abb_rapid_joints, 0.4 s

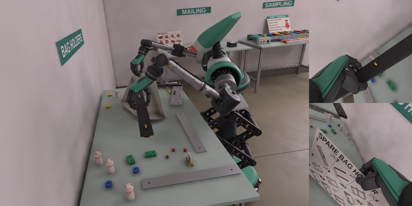R joints 112 28 -78 79 96 -71 0, 587 -5 280, 1 0 -100, 59 80 0, 0, tips 18 41 123, 22 54 124, 4 51 124, -12 48 121, -28 52 109. L joints 67 86 -19 90 77 -91 14, 472 544 319, 1 0 -100, -97 -26 -1, 40, tips 15 -17 124, 21 -72 126, 4 -72 126, -13 -72 122, -28 -67 109. Torso joints 195. Base. Camera 276 1367 717, 14 -89 -43, -99 -13 -7
T_ROB_R: MoveAbsJ [111.7,27.5,-77.9,79.3,96.4,-71.5,0.2], vmax, fine, tool0;
T_ROB_R: g_MoveTo 0.0;
T_ROB_R: Set_thumb [18.0,41.3,122.9];
T_ROB_R: Set_index [22.2,54.2,124.5];
T_ROB_R: Set_middle [4.1,51.1,123.7];
T_ROB_R: Set_ring [-12.1,48.2,120.7];
T_ROB_R: Set_little [-27.8,51.7,108.6];
T_ROB_L: MoveAbsJ [67.2,86.1,-19.3,90.4,77.5,-91.2,13.5], vmax, fine, tool0;
T_ROB_L: g_MoveTo 40.1;
T_ROB_L: Set_thumb [15.0,-17.0,124.4];
T_ROB_L: Set_index [21.1,-71.8,125.6];
T_ROB_L: Set_middle [4.1,-72.3,125.6];
T_ROB_L: Set_ring [-12.5,-72.4,121.7];
T_ROB_L: Set_little [-27.6,-67.3,109.0];
Set_torso [195.3];
Set_base [0.0,0.0,0.0];

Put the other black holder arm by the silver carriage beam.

T_ROB_R: MoveAbsJ [111.8,27.9,-77.7,79.5,96.6,-71.9,0.1], vmax, fine, tool0;
T_ROB_R: Set_thumb [16.7,72.0,106.0];
T_ROB_R: Set_index [20.0,37.9,117.5];
T_ROB_R: Set_middle [4.7,43.1,119.2];
T_ROB_R: Set_ring [-12.0,46.1,119.6];
T_ROB_R: Set_little [-27.0,51.3,108.1];
T_ROB_L: MoveAbsJ [67.3,86.1,-19.2,90.6,77.4,-91.4,13.6], vmax, fine, tool0;
T_ROB_L: g_MoveTo 25.0;
T_ROB_L: Set_thumb [15.0,-37.0,120.4];
T_ROB_L: Set_index [21.1,-59.8,122.5];
T_ROB_L: Set_middle [4.3,-67.3,124.2];
T_ROB_L: Set_ring [-12.2,-70.0,120.7];
T_ROB_L: Set_little [-27.7,-67.2,109.0];
Set_base [0.1,0.0,0.0];
